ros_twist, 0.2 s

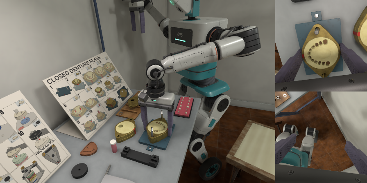R 310 -230 336, 0 0 -100, 0 -100 0, 128. L 525 367 30, 0 0 -100, 65 -76 0, 92. Base. Camera 786 852 497, -32 -83 -46, -91 41 -9

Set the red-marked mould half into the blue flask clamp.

right_twist: {linear: {x: 0.000, y: 0.000, z: 0.000}, angular: {x: 0.00, y: 0.00, z: 0.00}}
right_gripper: {position: 0.128}
left_twist: {linear: {x: 0.001, y: 0.000, z: 0.008}, angular: {x: 0.00, y: 0.00, z: 0.00}}
left_gripper: {position: 0.082}
cmd_vel: {linear: {x: 0.000, y: 0.000}, angular: {z: 0.00}}
